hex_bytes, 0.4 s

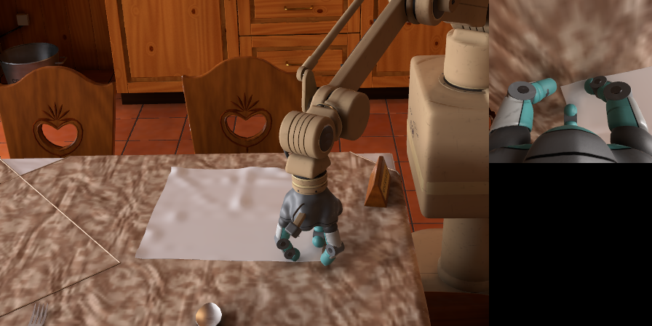R 78 812 1193, 3 100 -4, -63 5 77, 47, tips 0 -34 120, 29 17 120, -29 17 120. Camera 1603, -2 47 88, 100 5 0

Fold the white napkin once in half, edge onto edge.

80180586E8077F9801CB88008747CD7627A77B08917B17B5
